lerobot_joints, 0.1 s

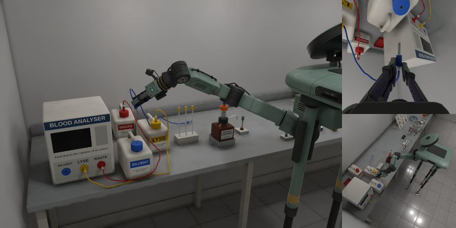R joints -40 107 -69 68 51 -87 -116, 505 702 1145, 55 59 -59, -67 73 12, 12. Torso joints 595. Base. Camera -679 1014 1565, 86 -35 -37, -37 -93 0
{"j1.pos": -40.3, "j2.pos": 106.6, "j3.pos": -68.5, "j4.pos": 67.8, "j5.pos": 50.7, "j6.pos": -87.5, "j7.pos": -116.1, "grip.pos": 10, "t1.pos": 595.3, "forward.pos": 0.0, "left.pos": 0.0, "turn_left.pos": 0.0}

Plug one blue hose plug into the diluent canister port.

{"j1.pos": -40.8, "j2.pos": 105.0, "j3.pos": -77.2, "j4.pos": 77.0, "j5.pos": 38.6, "j6.pos": -89.9, "j7.pos": -104.4, "grip.pos": 0, "t1.pos": 595.3, "forward.pos": 0.1, "left.pos": 0.0, "turn_left.pos": 0.0}
